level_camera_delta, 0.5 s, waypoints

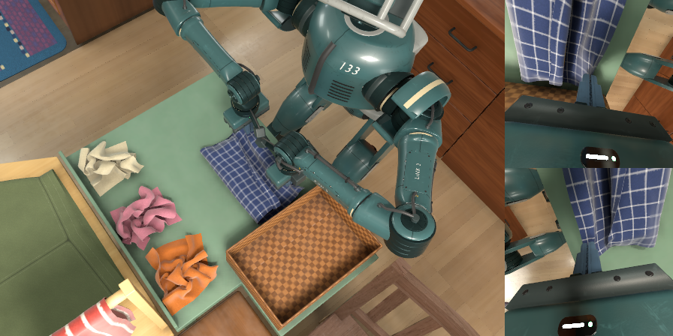R 38 1145 646, 9 99 6, -79 10 -60, 1. L 142 1157 500, 8 100 6, 79 -10 61, 2. Base. Camera 1212, 4 91 42, 100 -4 0

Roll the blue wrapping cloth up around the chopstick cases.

R473479480507500490499 L476477482508500489498
